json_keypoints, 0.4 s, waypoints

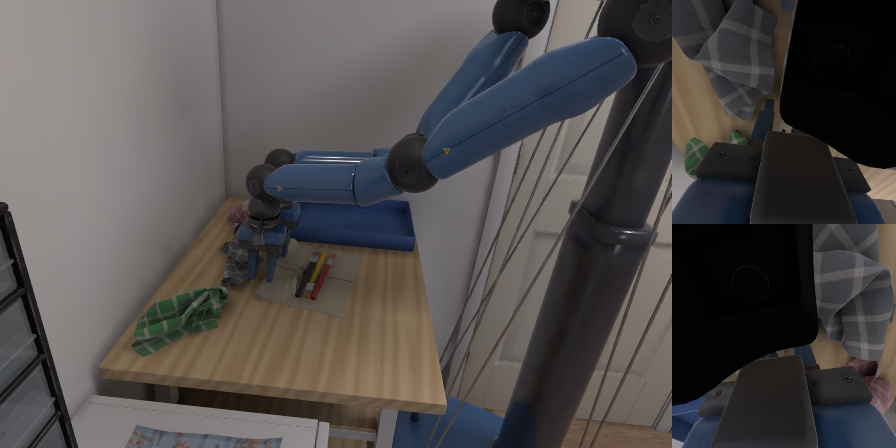R 587 -143 26, 3 0 -100, 99 -16 3, 26. L 609 -27 27, 3 0 -100, -99 16 -3, 28. Base. Camera 480 828 583, -3 -90 -44, -100 0 6
{"right": {"points": [584.3, -142.6, 145.6, 564.8, -138.9, 25.0, 610.2, -146.2, 26.2]}, "left": {"points": [605.6, -26.1, 146.7, 585.5, -22.7, 26.0, 633.3, -30.4, 27.6]}, "base": [0.0, 0.0, 0.000]}

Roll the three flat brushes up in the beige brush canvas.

{"right": {"points": [571.9, -140.1, 169.5, 563.7, -138.5, 47.3, 611.6, -146.3, 53.8]}, "left": {"points": [593.3, -24.0, 170.5, 585.9, -22.7, 48.3, 633.3, -30.4, 55.0]}, "base": [-0.1, 0.0, 0.000]}
